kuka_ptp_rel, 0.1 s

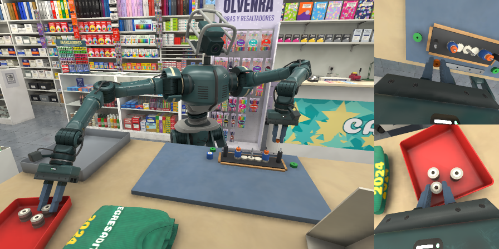R joints 92 83 -113 65 -90 31 15, 489 -708 28, 58 -30 -76, -46 -89 0, 27. L joints 109 29 -110 92 -73 80 27, 486 120 120, 0 0 -100, -53 -85 0, 17. Torso joints 365. Base. Camera 1043 -482 454, -88 32 -35, 34 94 1

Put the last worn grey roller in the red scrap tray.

R: PTP_REL {A1 0.04, A2 0.05, A3 0.01, A4 0.08, A5 -0.10, A6 0.03, A7 0.06}
R: GRIP(41.8)
L: PTP_REL {A1 0.02, A2 0.04, A3 0.00, A4 0.05, A5 -0.01, A6 -0.01, A7 0.01}
L: GRIP(0.0)
